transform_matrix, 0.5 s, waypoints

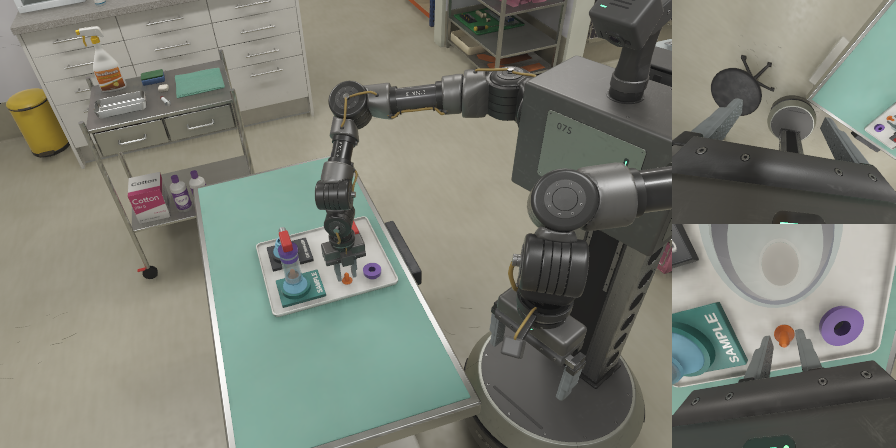R 479 -419 31, 0 0 -100, -93 36 0, 32. L 590 227 436, 0 0 -100, 0 -100 0, 110. Base. Camera 1049 476 1154, -40 -64 -66, -80 59 -9
right matrix: -0.359 -0.933 -0.003 0.479 -0.933 0.359 -0.003 -0.419 0.004 0.002 -1.000 0.031; gripper: 0.032
left matrix: 1.000 -0.001 -0.001 0.590 -0.001 -1.000 0.000 0.227 -0.001 0.000 -1.000 0.436; gripper: 0.110
base: 0.000 0.000 0.000

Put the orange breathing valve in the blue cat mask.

right matrix: -0.359 -0.933 -0.002 0.479 -0.933 0.359 -0.003 -0.419 0.004 0.000 -1.000 0.031; gripper: 0.012
left matrix: 1.000 -0.001 -0.001 0.590 -0.001 -1.000 0.000 0.228 -0.001 0.000 -1.000 0.436
